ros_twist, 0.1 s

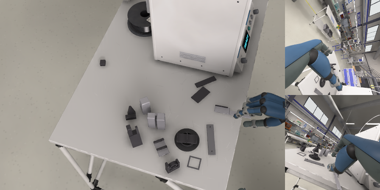R 567 -188 1103, 73 14 -67, 68 -1 73, 25, tips 26 39 198, 27 110 200, 11 70 119, -19 65 106. L 616 262 1322, 59 -81 3, -75 -53 40, 154, tips 26 17 196, 37 -167 199, 7 -168 200, -22 -169 194. Camera 669 531 2386, 24 -48 -85, -94 -32 -9

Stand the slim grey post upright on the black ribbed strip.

right_twist: {linear: {x: -0.076, y: -0.089, z: -0.010}, angular: {x: -0.24, y: -0.21, z: 0.11}}
right_gripper: {position: 0.024}
right_thumb: {thumb_x: 0.000, thumb_y: 0.000, thumb_z: 0.000}
right_index: {index_x: 0.000, index_y: 0.000, index_z: 0.000}
right_middle: {middle_x: 0.000, middle_y: 0.000, middle_z: 0.000}
right_ring: {ring_x: 0.000, ring_y: 0.000, ring_z: 0.000}
left_twist: {linear: {x: -0.001, y: -0.009, z: 0.002}, angular: {x: 0.00, y: 0.00, z: 0.00}}
left_gripper: {position: 0.154}
left_thumb: {thumb_x: 0.000, thumb_y: 0.000, thumb_z: 0.000}
left_index: {index_x: 0.000, index_y: 0.000, index_z: 0.000}
left_middle: {middle_x: 0.000, middle_y: 0.000, middle_z: 0.000}
left_ring: {ring_x: 0.000, ring_y: 0.000, ring_z: 0.000}
